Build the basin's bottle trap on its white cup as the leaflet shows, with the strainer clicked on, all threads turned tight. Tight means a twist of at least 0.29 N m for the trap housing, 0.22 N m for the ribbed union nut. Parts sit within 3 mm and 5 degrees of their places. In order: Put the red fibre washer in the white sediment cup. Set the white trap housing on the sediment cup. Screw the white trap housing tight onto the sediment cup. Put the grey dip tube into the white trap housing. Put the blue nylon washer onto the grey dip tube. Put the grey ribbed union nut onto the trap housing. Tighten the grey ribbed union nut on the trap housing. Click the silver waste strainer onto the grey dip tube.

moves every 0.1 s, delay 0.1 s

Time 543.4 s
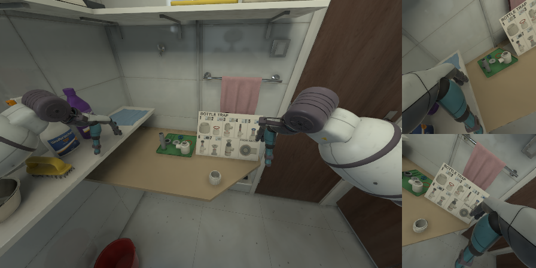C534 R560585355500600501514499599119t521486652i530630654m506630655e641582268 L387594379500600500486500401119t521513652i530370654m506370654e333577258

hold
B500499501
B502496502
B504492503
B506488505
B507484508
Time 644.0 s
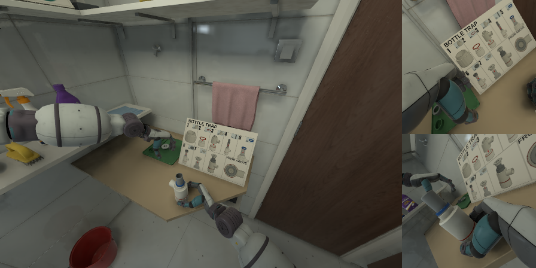C534 R474654347405530512512499599058t522519653i531596655m506598655e592650224 L446627400504600499444501417065t521485653i533400655m509400655e353532304

L476522542501481502500e516508518
L476521543501481502500e517507518
L476519543501481502500e518509518
Rt501537491 L476517544501481502500e520511519
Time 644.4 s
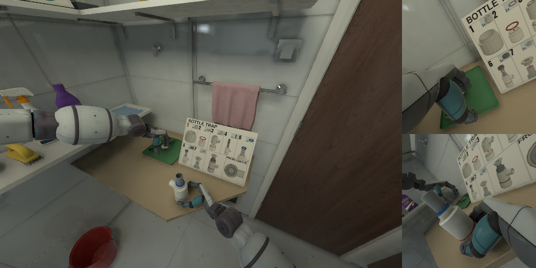C534 R474654347405530512512499599058t522519653i531596655m506598655e592650224 L437634416503600499466500406065t521485653i533400655m509400655e358534310

L476516544501481501500e523511521
L475515545501481502500
L475512545501481502500
L476511544501482502500
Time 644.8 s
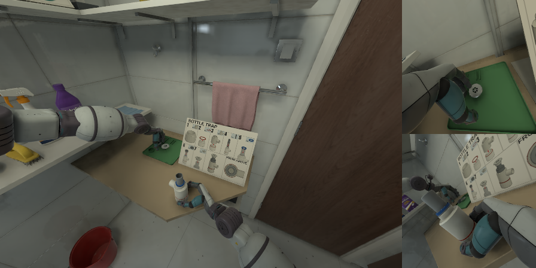C534 R474654347405530512512499599058t522519653i531596655m506598655e592650224 L427641434502600499493499400065t521485653i533400655m509400655e368538318

L480510538501484502500e529512520
L484512530501487502500e527510517
L492511517501492501500
L497509506
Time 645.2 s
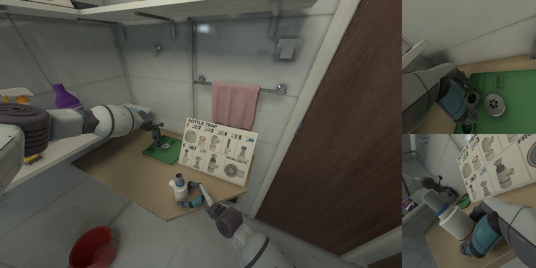C534 R474654347405530512512499599058t522519653i531596655m507598655e592650223 L418645450501600499517499401065t521485653i533400655m509400655e380544326

L499506501
hold
hold
hold
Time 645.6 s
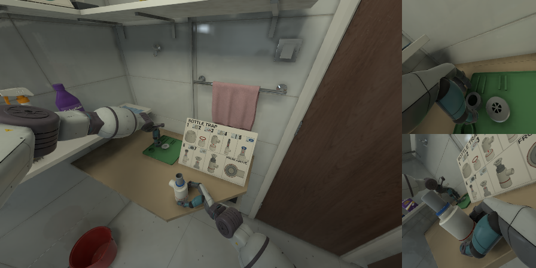C534 R474654347405530512512499599058t522519653i531596655m507598655e592650224 L417648452501600500519500402065t521485653i533400655m509400655e382546328

hold
L500506501
L500511502501500501500
L500514502
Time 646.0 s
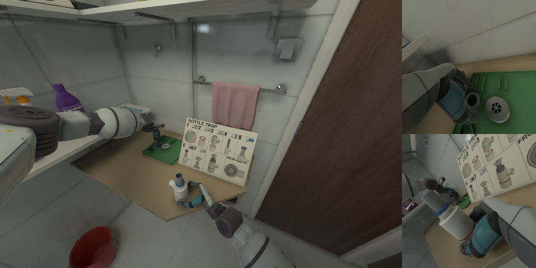C534 R474654347405530512512499599058t522519653i531596655m507598655e592650224 L418650452500600500519500402065t521485653i533400655m509400655e383547328

L500511501
L501506498
L501503495
L501501491
